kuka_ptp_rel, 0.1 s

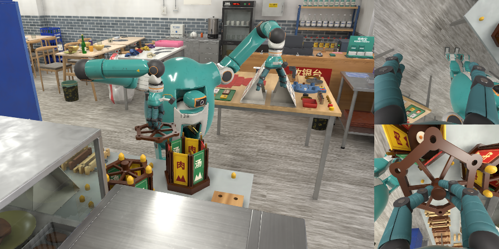R joints 105 86 -74 121 111 -93 103, 372 -264 276, 0 -1 -100, 72 -70 1, 10, tips 0 -13 144, 12 11 146, -12 15 147. L joints 6 136 21 109 -43 86 -60, 340 328 370, 0 0 -100, 0 -100 0, 126, tips 0 75 145, 12 -74 147, -12 -74 147. Torso joints 472. Base. Camera 1453 -593 756, -85 36 -39, 39 92 0

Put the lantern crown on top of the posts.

R: PTP_REL {A1 0.64, A2 -4.15, A3 0.04, A4 -2.20, A5 -0.38, A6 -0.23, A7 2.09}
R: GRIP(0.0)
